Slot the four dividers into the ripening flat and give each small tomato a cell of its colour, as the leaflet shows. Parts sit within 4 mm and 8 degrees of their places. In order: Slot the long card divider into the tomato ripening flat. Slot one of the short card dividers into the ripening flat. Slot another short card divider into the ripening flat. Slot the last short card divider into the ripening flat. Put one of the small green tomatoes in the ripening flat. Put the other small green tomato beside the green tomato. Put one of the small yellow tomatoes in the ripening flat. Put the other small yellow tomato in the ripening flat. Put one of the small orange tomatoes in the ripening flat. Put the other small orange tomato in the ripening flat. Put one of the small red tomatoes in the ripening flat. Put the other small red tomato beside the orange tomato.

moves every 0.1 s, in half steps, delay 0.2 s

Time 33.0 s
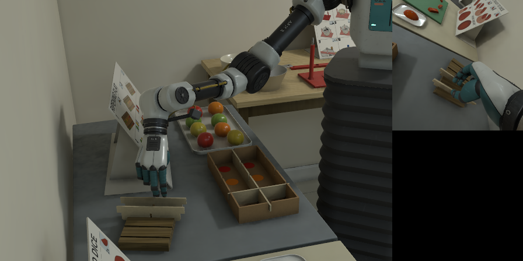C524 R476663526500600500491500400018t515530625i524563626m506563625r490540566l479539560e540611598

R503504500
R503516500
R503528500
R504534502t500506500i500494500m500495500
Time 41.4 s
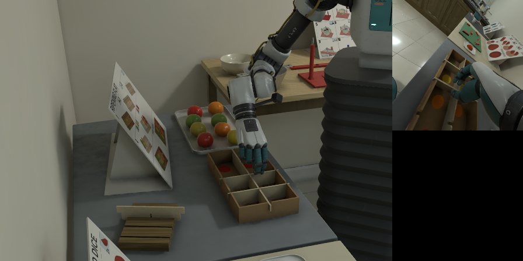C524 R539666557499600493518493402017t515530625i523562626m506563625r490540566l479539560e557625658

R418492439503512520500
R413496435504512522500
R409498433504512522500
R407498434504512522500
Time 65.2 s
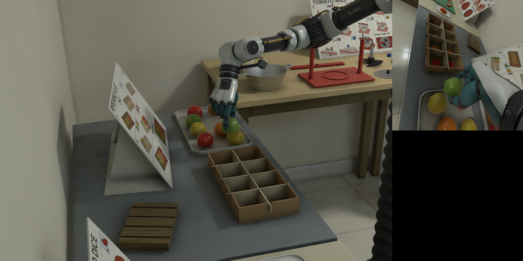C524 R526658610501600500466500406032t515514624i515577625m506545563r490543556l478542551e603609667

R536496394501506502500
R538496393498506501500
R537496396498506501500
R537496396500506500500
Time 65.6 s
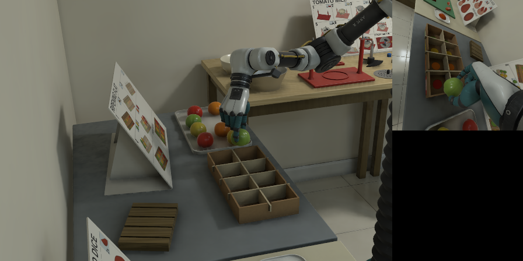C524 R533658587500600500462500407032t515514624i515577625m506545563r490543556l478542551e608623649

R539496394500508500500
R539496394501508502500
R536496394501508502500
R534496394500508500500
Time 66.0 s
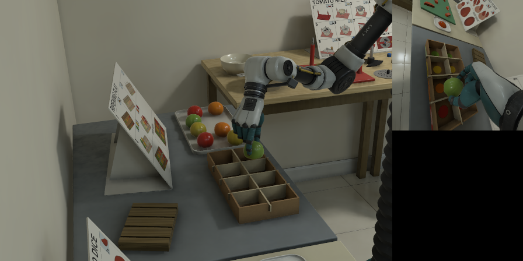C524 R541658565500600500457500410032t515514624i515577625m506545563r490543556l478542551e615631625

R534496394500510500500
R530496399500510500500
R525496405501508502500
R517496425501506502500
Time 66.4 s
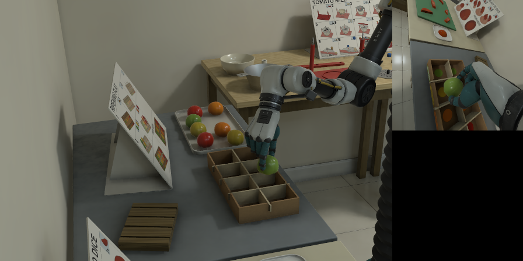C524 R548658543501600500451500413032t515514624i515577625m506545563r490543556l478542551e623631602

R513496451498504501500
R508496477498502501500
hold
hold
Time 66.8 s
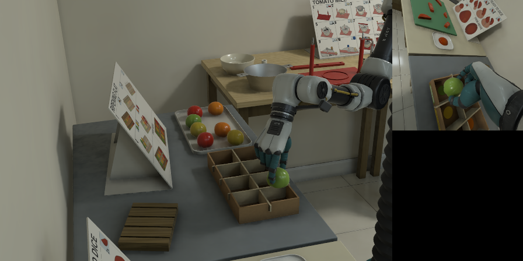C524 R551658529500600500448500415032t515514624i515577625m506545563r490543556l478542551e626628592

hold
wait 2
R503498500
R500498503
R498498504
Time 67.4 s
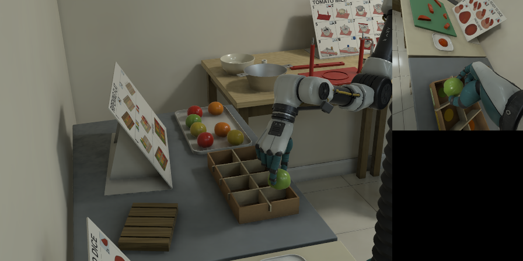C524 R551658529500600500448500415032t515514624i515577625m506545563r490543556l478542551e626628592

hold
hold
R502498499
R503508500500502500500
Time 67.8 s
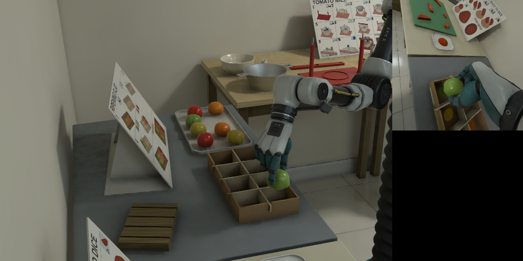C524 R550658529500600500448500415032t515514624i515577625m506545563r490543556l478542551e626628593

R504520502
R504536502
R501544502
R503548500
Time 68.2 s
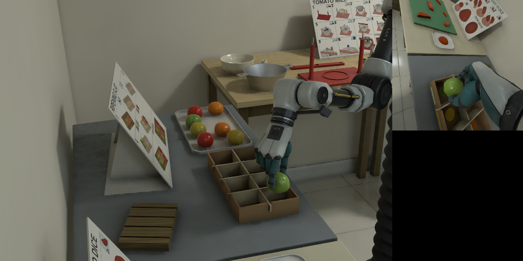C524 R550663529500600500447500415032t515514624i515577625m506545563r490543556l478542551e626628593

R503542500
R503530500
R503518500t500509500i501491499
Rt500503500i500497500
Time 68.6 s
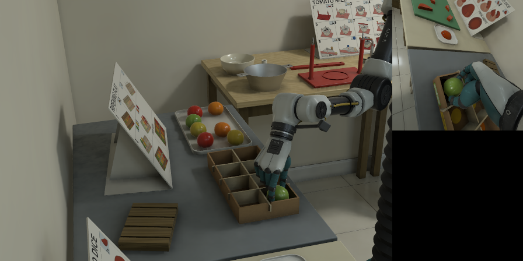C524 R550672529500600500447500415032t515514624i515577625m506545563r490543556l478542551e627629595

Rt500499500i500501500
Rt500497500i500503500
Ri500503500
hold
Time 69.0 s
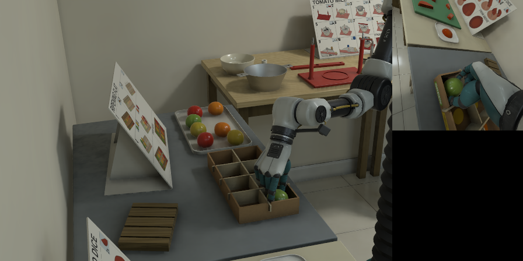C524 R550673529500600500447500415035t514512624i515579625m506545563r490543556l478542551e627629595

Rt501500500i500502500m500499503r500498502l500499502
Rm500499507r500499504
Rt500501500m500499509r500498507l501498505
Rl500499503
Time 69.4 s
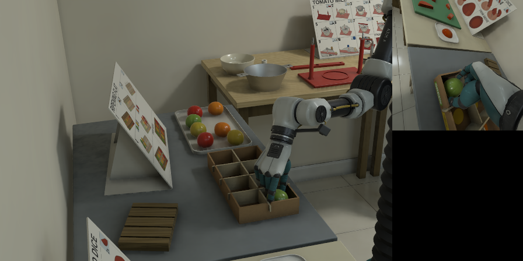C524 R550673529500600500447500415036t515511624i515581625m506544566r490542558l478541553e627629595

Rr500499504l500500503
Rl500500502
R503494500r500500501
R503490500
R503480500m500500501r500500501l501500501
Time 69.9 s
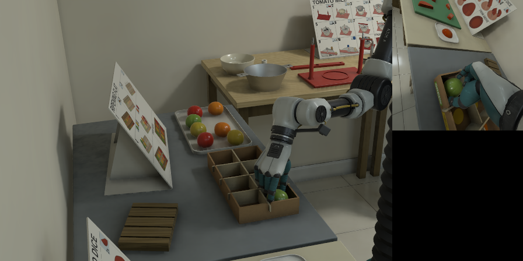C524 R550673529500600500447500415036t515511624i515581625m506543572r490541564l478540557e627629595

R503466500r500500502
R501454504m500500502l500500501
R497450512500502500500l500499501
R489456533500506500500t500494500i500507500
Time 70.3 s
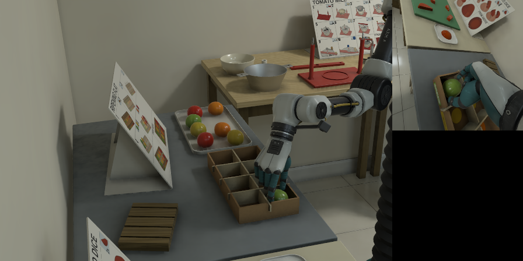C524 R550669530500600500447500415036t515511624i515582625m506543573r490541565l479540558e627629594

R480470557500510500500
R470486581500514500500l500500501
R464494596500516500500
R460498604500518500500
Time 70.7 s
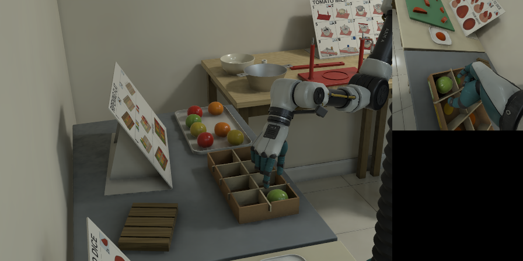C524 R547662538500600500443500418044t515507624i515588626m506543574r490541566l479539559e624631602

R460498604500518500500
R461498603500518500500
R461498603500518500500
R460498601500516500500
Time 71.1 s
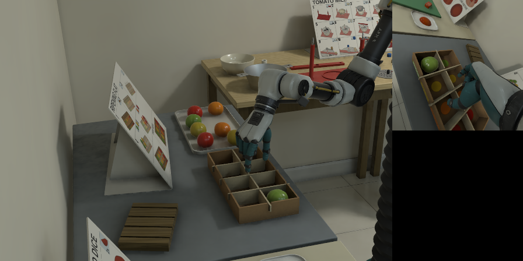C524 R538662560500600500433500426045t515506624i515588625m506543574r490541566l478539560e618632621

R460498604502516499500
R461498603500518500500
R461500606501518502500
R461498603501518502500
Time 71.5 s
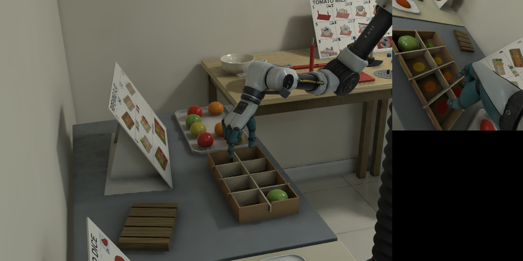C524 R529662581500600500424500435045t515506624i515588625m506543574r490541566l478539560e613629640

R461498603500518500500
R460498604500518500500
R460500601500518500500
R460498601501518502500
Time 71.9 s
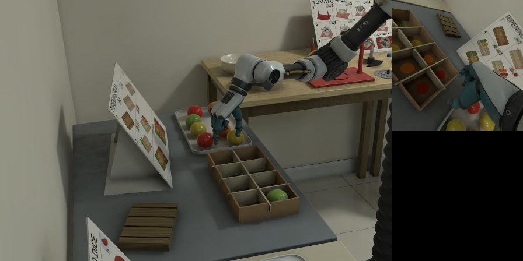C524 R520663603500600500416500445045t515506624i515588625m506543574r490541566l478539560e609620658

R460498601501518502500
R461498603500518500500
R461498603500518500500
R460498604501518502500
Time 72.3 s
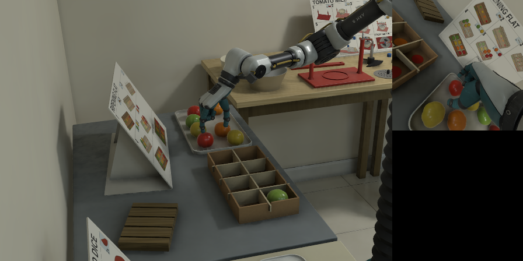C524 R510663624500600500410500457045t515506624i515588625m506543574r490541566l478539560e606611668

R461498603501518502500
R462498597500516500500
R463498594500516500500
R469498580503514500500
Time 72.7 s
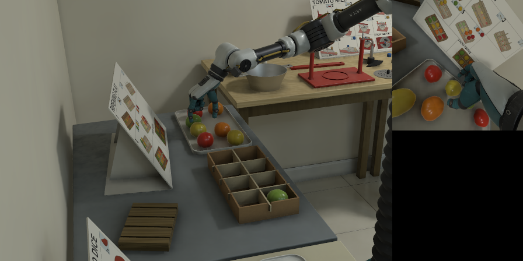C524 R502663646500600500405500468045t515506624i515588625m506543574r490541566l478539560e602604671

R480498557503510500500
R491496532501506502500
R498496511
hold
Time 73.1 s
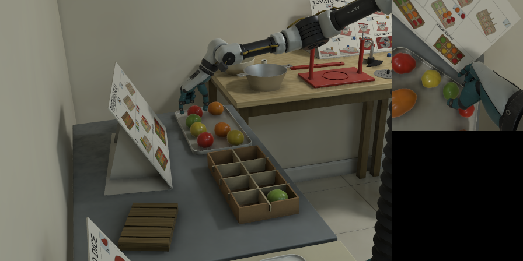C524 R495664661500600500403500477045t515506624i515588625m506543574r490541566l478539560e598602668

hold
hold
hold
hold
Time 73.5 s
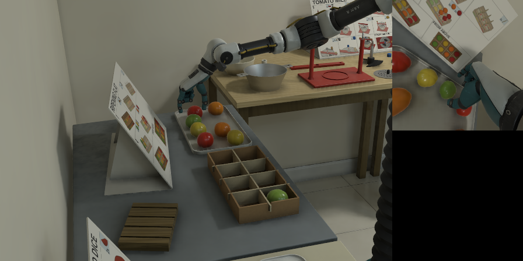C524 R495664662500600500403500477045t515506624i515588625m506543574r490541566l478539560e598602668

R505494496
hold
R504494499
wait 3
R504506499t500503500i500498500
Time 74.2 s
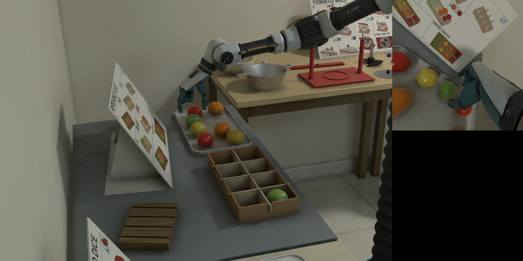C524 R495664662500600500403500477045t515506624i515588625m506543574r490541566l478539560e598602668

R503518500499500498500t501508500i501494500m500500499r500500499l501500499
R503530500t500502500i500499500m500501500r500499500l501500500
R504536499t500506500i500495500m500500499r500500499l500500499
R506532498t500498500i500501500m500500501r500500501l500500501
R505518496
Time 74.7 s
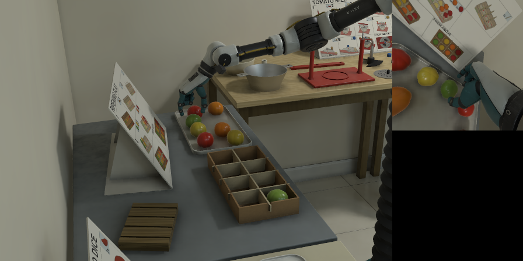C524 R495669662501600499403500477039t515510624i515585626m506544574r490540565l479539559e597604662

R504506499t500497500i500501500
hold
hold
R505494496t500505500i500495500l500500499
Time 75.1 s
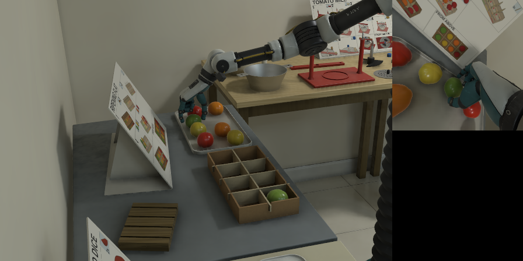C524 R495673662501600500403500477040t515509624i515585626m506543574r490541566l479539560e596605660

hold
Ri500495500
Rt500504500i500495500
Rt500501500i500498500
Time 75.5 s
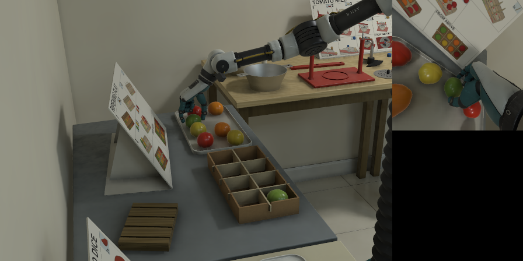C524 R495673662500600500403500477034t515512624i515580626m506543575r490541566l479539559e596605660

Rt501506499i501494499m500500498r500500498l500500499
Rt501510499i501490499m500500497r500500497l501500497
Rt500511499i501489499m500500497
Rt500512499i501488499m500500497r500500497l501501497
Rt500513499m500500497r500500497
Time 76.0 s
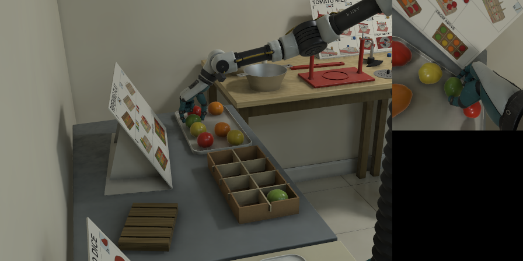C524 R495673662500600500403500477032t515514624i515579625m506544572r490540564l479539557e596605660

Rm500500497l500500498
Ri501488498m500500497r500500497l500500498
hold
Rm500500497r499500497l500501498
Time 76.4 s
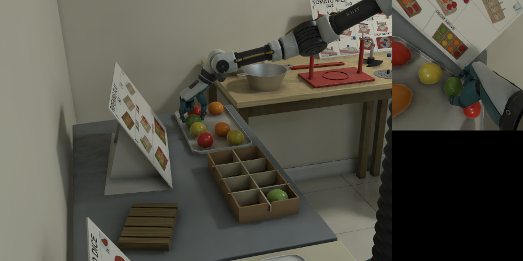C524 R495673662500600500403500477032t515514624i515578625m506544568r491540560l479540554e596605660

R504492499
R504488499m500500497r500501498l500501498
R504476499
R506462498
R506448498m500501499r499501499l500501499
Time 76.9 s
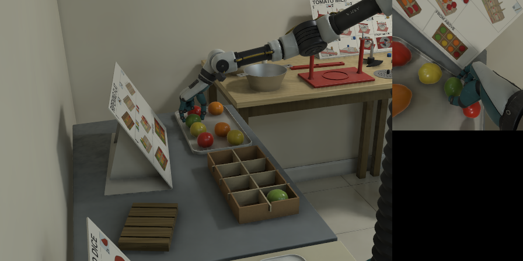C524 R495673662501600500403500477032t515514625i515578625m506544564r490541557l478541552e596604661

R506440495
R509442481500496500500
R515452459500492500500r500501499
R522468432500490500500
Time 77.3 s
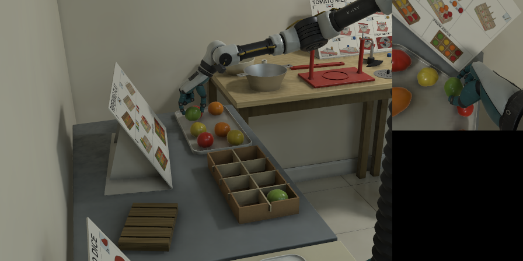C524 R495663662500600500403500477032t515514625i515578625m506545563r490542556l478542551e598601669

R528482410500486500500
R531494393500482500500
R530496389500482500500
R530496386500482500500
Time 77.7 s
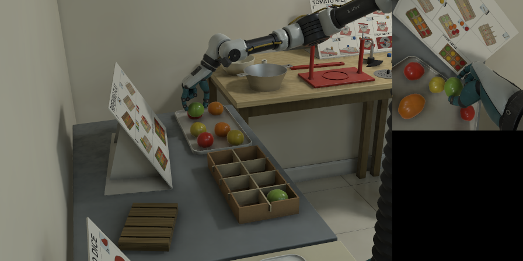C524 R499658647500600500405500469032t515514625i515578625m506545563r490543556l478542551e601603671

R530496386500482500500
R530496386499480498500
R532496388497480500500
R532496388498482501500
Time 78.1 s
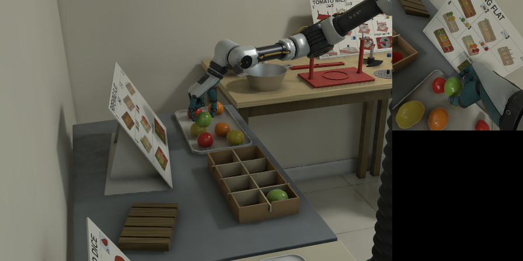C524 R505658624500600500410500457032t515514625i515578625m506545563r490543556l478542551e602612661

R532496388500482500500
R530496389500482500500
R530496389500482500500
R531498390500482500500
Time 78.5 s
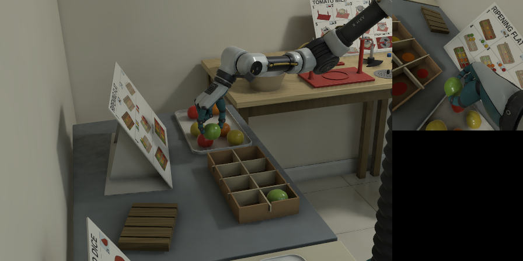C524 R512658600500600500417500445032t515514625i515578625m506545563r490543556l478542551e604620645

R532496388500480500500
R530496389500482500500
R531496390500482500500
R533496389498482501500
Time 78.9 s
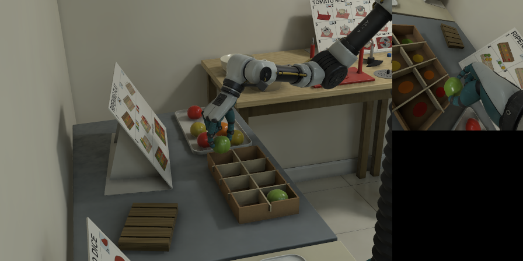C524 R518658577500600500425500434032t515514625i515578625m506545563r490543556l478542551e606624626

R532496388500482503500
R530496389501482502500
R531496390500482500500
R531496390500482500500
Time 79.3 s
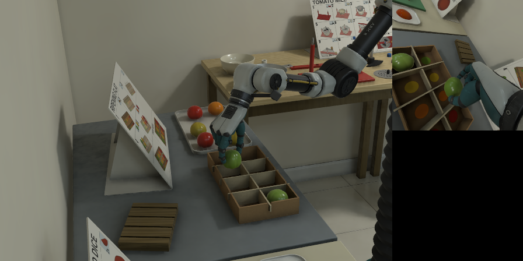C524 R524658553500600500434500425032t515514625i515578625m506545563r490543556l478542551e608623607

R530496396498482501500
R525494412498486501500
R519494439500490500500
R512494466500494500500
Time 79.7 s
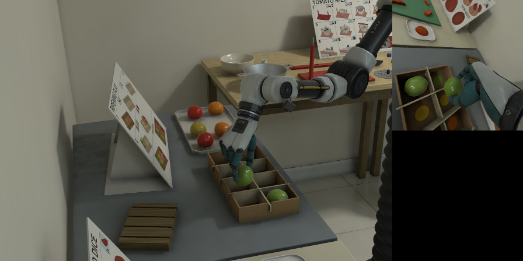C524 R530658531500600500444500417032t515514625i515578625m506545563r490543556l478542551e610617591

R507496485
hold
hold
R503494500
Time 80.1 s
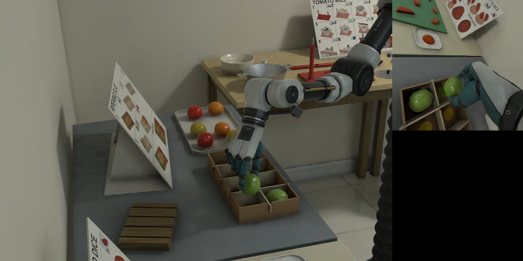C524 R532658525500600500448500415032t515514625i515578625m506545563r490543556l478542551e610615588

R503498500
R503508500
R504520502501500502500
R504534502
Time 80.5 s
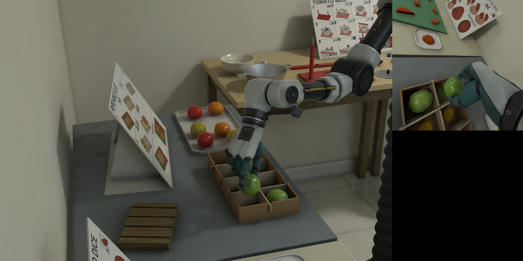C524 R532659525500600500447500415032t515514625i515578625m506545563r490543556l478542551e610615588

R503544500
R503546500
R503542500
R503528500
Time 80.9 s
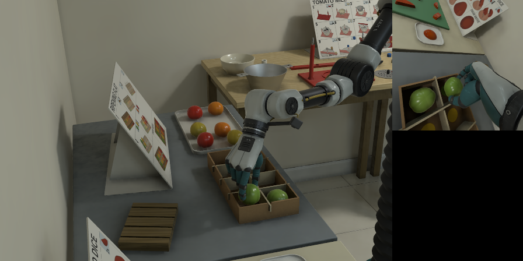C524 R532668525500600500447500415032t515514625i515578625m506545563r490543556l478542551e610615588

R504516499t501509499i501491499
Rt500503500i500497500
R503498500t500499500i500501500
Rt500497500i500503500
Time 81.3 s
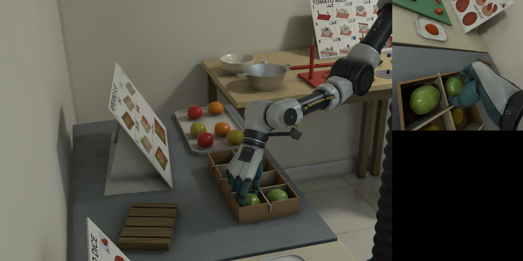C524 R532673525500600500447500415033t515513625i515578625m506545563r490543556l478542551e610615588

hold
hold
hold
hold
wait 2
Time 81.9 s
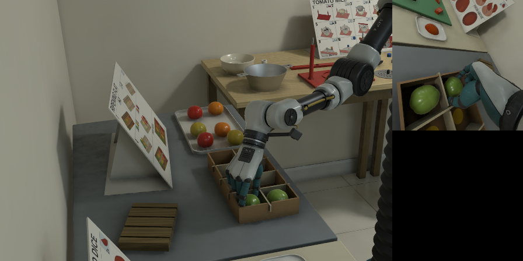C524 R532673525500600500447500415037t515511625i515581625m506545563r490543556l478542551e610614588

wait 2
R503492500
R503486500
R503472500m500500502r500499502l500499501
R502460503t500501500m500499506r500497503
R501450512m500498507r500498506l501498505
R498452524500502500500t500495500i500507500m500499507r500499504l501499503
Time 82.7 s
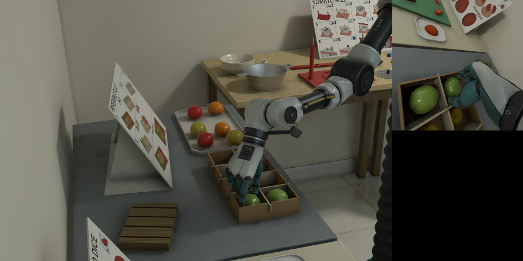C524 R532670525499600500447500415037t515511625i515581625m506544564r490542557l478542551e611615588

R489464550500504500500t500494500m500500505r500500503l501499506
R481478576500504500500r500501504l500499504
R477492597500506500500m500501502l500499504
R474496606500506500500r500500502l500500502
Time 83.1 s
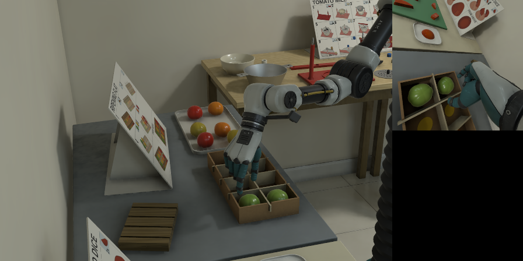C524 R530662533499600500446500416043t515507625i515587625m506543573r490540562l479540557e610619595

R474498611500506500500m500500501r500500502
R474498611500506500500
R475500608499508498500r500500501
R473500609500508500500
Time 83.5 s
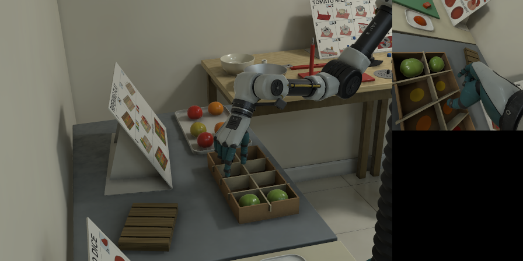C524 R523662555499600500442499418046t515505625i515588625m506544574r490540565l478539559e607623613

R473498609500508500500
R473498609500506500500
R473498609500506500500
R474498611500508500500
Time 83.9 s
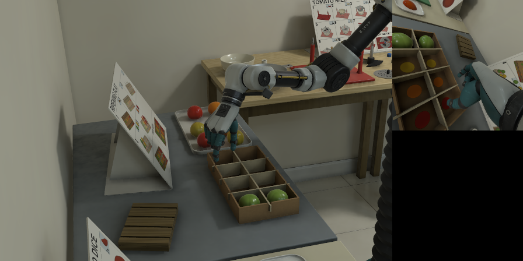C524 R517662577499600500438499422046t515505625i515588625m506543574r490540566l478539559e603622632

R473498609500508500500
R473498612500506500500
R473498609500506500500
R473498609500508500500
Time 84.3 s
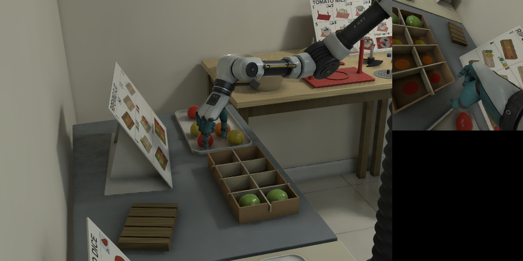C524 R511663601499600500434499425046t515505625i515588625m506543574r490540566l478539559e600616649

R475498608500508500500
R475498608500508500500
R475498605500506500500
R478498598500506500500
